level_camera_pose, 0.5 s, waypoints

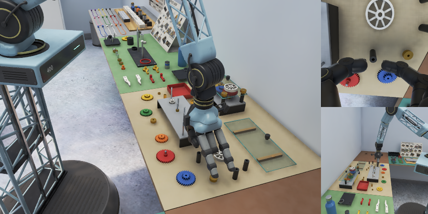R 135 609 673, 2 100 -4, 43 -5 -90, 25, tips 0 -25 157, 30 125 157, 0 23 160, -30 125 157. Base. Camera 666, 0 54 84, 100 0 0
R534652418502600496543495410025t500500500i500500500m500500500r500500500 B500500500

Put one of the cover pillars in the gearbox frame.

R533658418503600495543494410025t500501501
